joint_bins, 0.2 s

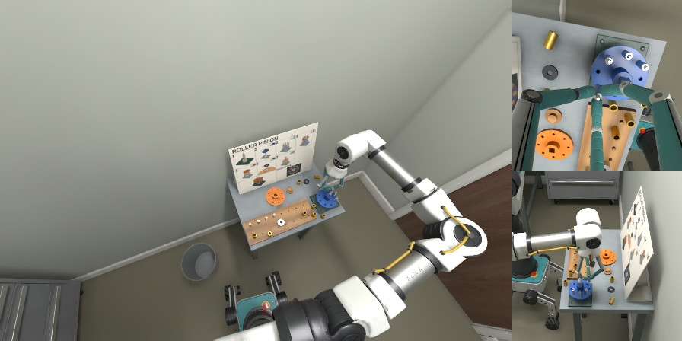R joints -34 106 48 95 -78 92 30, 508 -429 909, 0 1 -100, -98 22 0, 6, tips 0 -8 199, 9 5 199, -9 5 199. Torso joints 218. Base. Camera 195 -26 1724, 50 -12 -86, -24 -97 0

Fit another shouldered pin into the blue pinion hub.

126 127 125 127 126 123 126 0 128 128 128 128 128 128 128 128 128 128 128 128 128
